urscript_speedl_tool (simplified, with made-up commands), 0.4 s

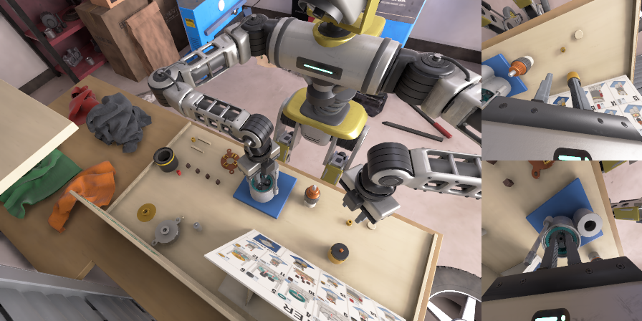R -11 632 354, 0 100 0, 77 0 64, 17. L 210 582 218, 0 100 0, 42 0 -91, 35. Base. Camera 1586, -9 83 54, 99 11 0

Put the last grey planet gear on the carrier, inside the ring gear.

right: speedl(in_tool([0.000, 0.000, 0.022, 0.00, 0.00, 0.00]), a=5)
right: rq_move(239)
left: speedl(in_tool([0.000, 0.000, 0.000, 0.00, 0.00, 0.00]), a=5)
left: rq_move(174)
set_base([0.000, 0.000, 0.000])
